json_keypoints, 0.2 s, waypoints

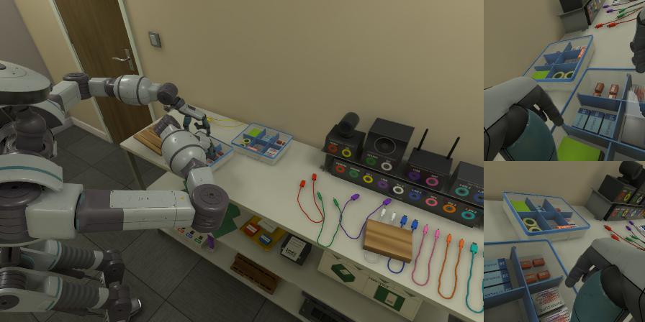R 647 144 74, 6 14 -99, 93 -38 0, 49, tips 21 10 153, 21 105 155, 9 54 93. L 691 332 74, -4 -14 -99, -93 36 -1, 49, tips 21 -10 153, 21 -106 154, 9 -54 92. Base. Camera 376 -893 943, 31 69 -65, 89 -45 -5
{"right": {"points": [639.8, 127.2, 192.7, 614.9, 156.5, 74.0, 678.6, 130.6, 74.1], "thumb": [21.3, 10.5, 153.1], "index": [21.2, 105.3, 155.0], "middle": [8.7, 54.1, 93.2]}, "left": {"points": [696.6, 348.4, 192.8, 659.1, 344.4, 73.8, 723.7, 319.7, 74.3], "thumb": [21.2, -10.2, 152.9], "index": [21.2, -105.6, 154.3], "middle": [9.0, -54.0, 92.3]}, "base": [0.0, 0.0, 0.000]}

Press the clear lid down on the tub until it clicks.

{"right": {"points": [639.9, 128.0, 186.9, 615.6, 156.7, 67.7, 680.2, 130.4, 68.6], "thumb": [21.4, 10.8, 153.4], "index": [21.1, 106.3, 154.0], "middle": [8.7, 54.1, 92.5]}, "left": {"points": [695.7, 349.5, 185.5, 659.1, 344.7, 66.1, 723.9, 319.9, 67.5], "thumb": [21.6, -10.1, 153.0], "index": [21.2, -106.0, 154.2], "middle": [9.0, -54.0, 91.8]}, "base": [0.1, -0.1, 0.000]}
